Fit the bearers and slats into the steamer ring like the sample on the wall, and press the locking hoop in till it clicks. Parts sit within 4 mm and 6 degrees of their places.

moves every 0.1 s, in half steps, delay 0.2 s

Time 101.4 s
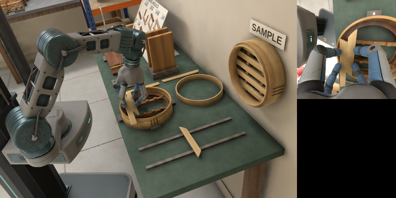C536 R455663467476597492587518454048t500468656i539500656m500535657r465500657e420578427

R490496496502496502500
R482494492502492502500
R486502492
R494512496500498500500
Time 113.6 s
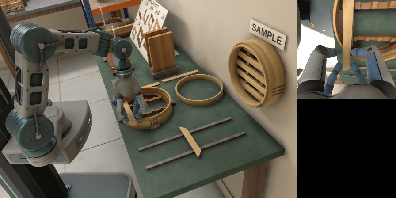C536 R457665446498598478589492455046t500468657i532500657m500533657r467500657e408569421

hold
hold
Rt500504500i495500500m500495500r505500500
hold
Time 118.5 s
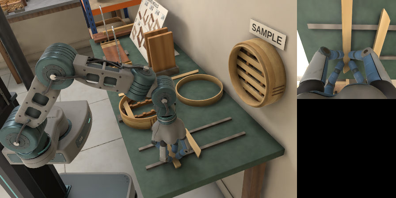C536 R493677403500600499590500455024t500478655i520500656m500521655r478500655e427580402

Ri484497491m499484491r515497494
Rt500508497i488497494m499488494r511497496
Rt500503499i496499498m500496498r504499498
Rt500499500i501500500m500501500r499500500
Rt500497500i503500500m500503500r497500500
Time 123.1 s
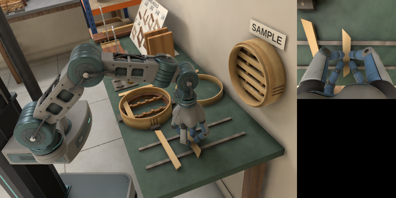C536 R510677420501600500589499455023t500479655i521500655m500521655r479500655e443587410

R500496500t500511495i483500492m500482491r518500491
R500494500
R500488500
R500472500
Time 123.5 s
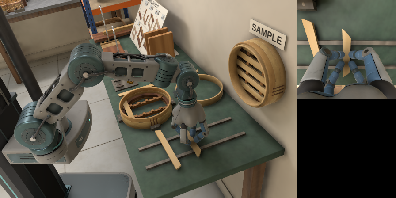C536 R510677419500600500589500455023t500479656i521500655m500521656r479500656e443587410

R498454502
R492434514502500498500
R486424530502500494500
R473436558502500492500
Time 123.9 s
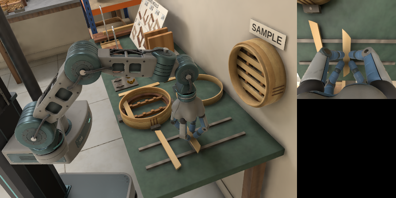C536 R510669420501600500589499455023t500479656i521500655m500521656r479500656e441584410

R459458583504500490500
R453478597504500490500e448476525
R452490599504500490500e450486527
R452498601504500488500
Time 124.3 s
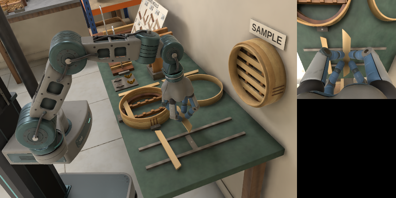C536 R504658434508600502589494455023t500479656i521500656m500521656r479500656e432577413

R452500601506500488500
R452502603506498490500
R454504601504498490500
R455510593504500490500
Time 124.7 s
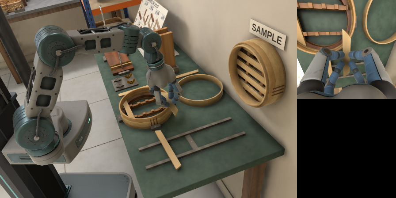C536 R494657455516599505588488454023t500479656i521500656m500521656r479500656e422574419

R461516581504500490500
R473524556504500492500
R484528532
R492518512
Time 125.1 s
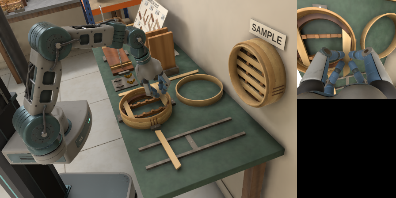C536 R485660474524597507587482455023t500479656i521500656m500521656r479500656e417572426

R498506504
hold
hold
hold
hold
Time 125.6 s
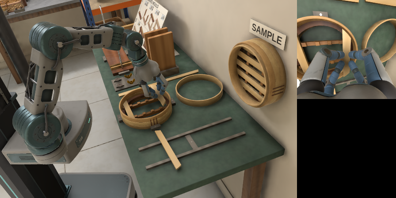C536 R483663477524597508587482454023t500479656i521500656m500521656r479500656e417573428

R502506500
R502516500500498498500
R504526500
R506530500
R508530502
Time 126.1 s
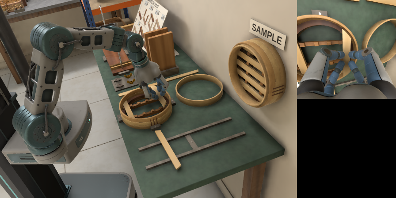C536 R484665477525596508587481455023t500479656i521500656m500521656r479500656e418573428

R506526502
R502520500
R500514500
R500508500
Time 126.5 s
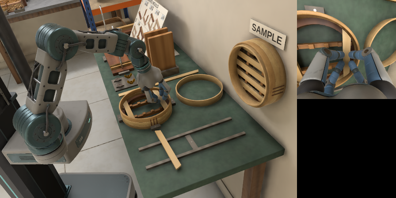C536 R485671477525596508587481455023t500479656i521500656m500521656r479500656e420575430

R500506500
hold
hold
hold
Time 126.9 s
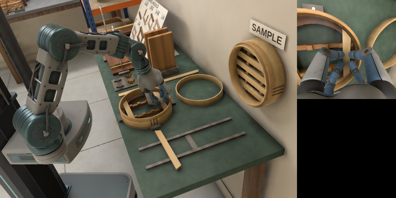C536 R485673477525596508587481455023t500479656i521500656m500521656r479500656e421576430

hold
Rt500509495i485500492m500484492r516500492
Rt500502499i494500497m500494497r506500497
Rt500494501i505500501m500505501r495500501
Rt500491502i508500502m500509502r491500502
Rt500490502i510500502m500510502r490500502
Ri506500501m500506501
Rt500498500r497500500
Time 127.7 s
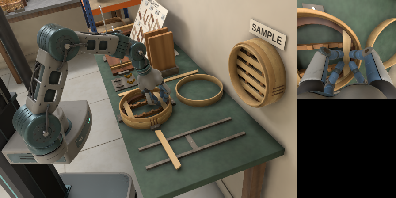C536 R485673477525596508587481455030t500475656i524500656m500524656r476500656e421576430

hold
R498492500t500501500
R492476498
R486458500498492502500e482490488
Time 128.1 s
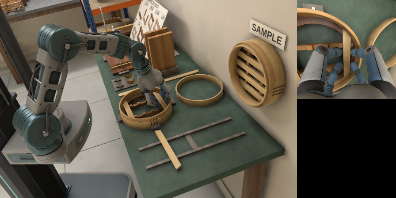C536 R485673477525596508587481455041t500470657i530500657m500530657r470500657e421576430

R480444506492478502500e480486490
R474444520488462504500e488488498
R467456539484448508500
R463472551484440510500
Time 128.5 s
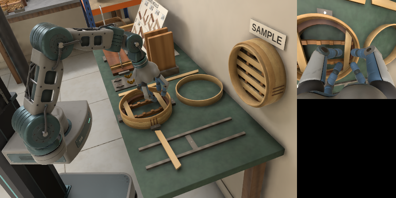C536 R482663478524597508592480465041t500470657i530500657m500530657r470500657e417573428

R463482559484438510500
R463490561486438508500
R463496563488438508500
R463500563490438508500
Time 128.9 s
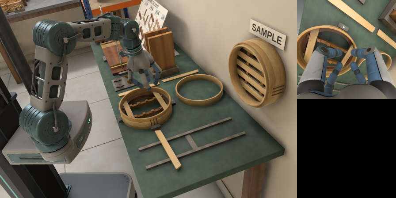C536 R474658489514599505598485510041t500470657i530500657m500530657r470500657e419572432

R463502563490438506500
R465508563492438506500
R465516561494438506500
R469528554494438508500
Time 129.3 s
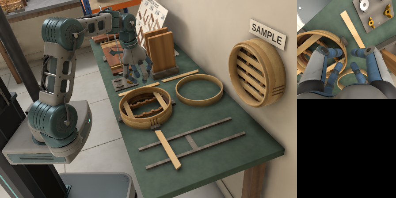C536 R466658502508600502584492554041t500470657i530500657m500530657r470500657e422574441

R473540546494438508500e517528546
R481546534496452508500
R490544516500474504500
R498534506
